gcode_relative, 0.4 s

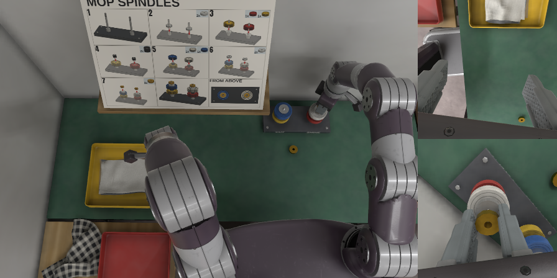R 534 -226 133, 0 -1 -100, -79 61 0, 28. L 307 266 309, -1 0 -100, 96 -27 -1, 93. Base. Camera 55 184 1287, 32 -2 -95, -8 -100 -1

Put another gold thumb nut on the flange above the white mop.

T1 G91 G1 X0.0 Y0.2 Z-2.7 A0.0 B0.0 C0.0 S0.3
